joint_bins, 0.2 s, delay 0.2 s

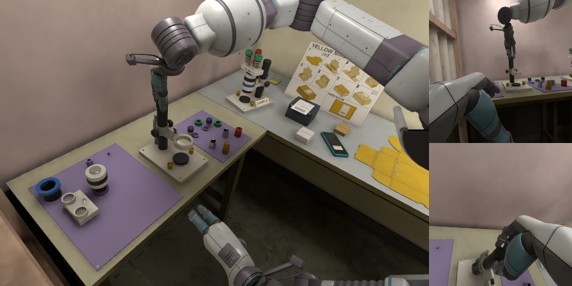R joints 131 40 -106 106 64 -97 115, 770 -199 213, -1 -1 -100, 63 -77 0, 32, tips 21 30 153, 35 83 155, 9 82 155. L joints 1 12 -12 141 28 -42 9, 458 18 30, 32 -60 -73, -89 9 -46, 119, tips 21 14 152, 30 -130 154, 6 -130 154. Torso joints 419. Base. Camera 402 366 636, 22 -72 -65, -91 -39 13

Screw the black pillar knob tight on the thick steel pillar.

126 144 132 131 132 174 56 93 128 130 128 128 128 128 128 128 128 128 128 128 128 128 128 128 255 128 128 128 128 128 128 128 128 128 128 128 128 128
